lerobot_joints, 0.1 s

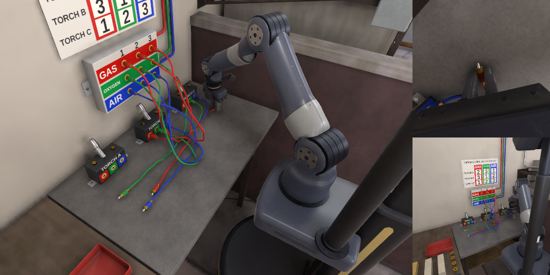R joints 25 54 72 -10 55 92, 527 -255 13, -6 -13 -99, -93 37 1, 15. Torso joints 462. Base. Camera 88 620 748, 35 -63 -69, -86 -51 3
{"j1.pos": 25.2, "j2.pos": 53.8, "j3.pos": 72.1, "j4.pos": -10.1, "j5.pos": 54.6, "j6.pos": 92.2, "grip.pos": 14, "t1.pos": 461.6, "forward.pos": 0.0, "left.pos": 0.0, "turn_left.pos": 0.0}

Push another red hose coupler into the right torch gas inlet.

{"j1.pos": 25.2, "j2.pos": 53.8, "j3.pos": 72.0, "j4.pos": -10.1, "j5.pos": 54.6, "j6.pos": 92.2, "grip.pos": 0, "t1.pos": 461.5, "forward.pos": 0.0, "left.pos": 0.0, "turn_left.pos": 0.0}
